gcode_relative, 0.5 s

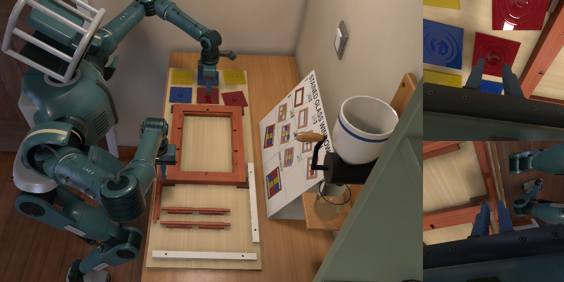R 306 -135 65, 0 0 -100, -100 0 0, 15. L 459 302 66, 0 0 -100, 0 -100 0, 32. Base. Camera 438 -934 1118, 2 67 -74, 100 1 4

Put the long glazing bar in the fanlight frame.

T1 G91 G1 X0.0 Y-0.1 Z-26.8 A0.4 B-0.2 C-0.5 S15.4
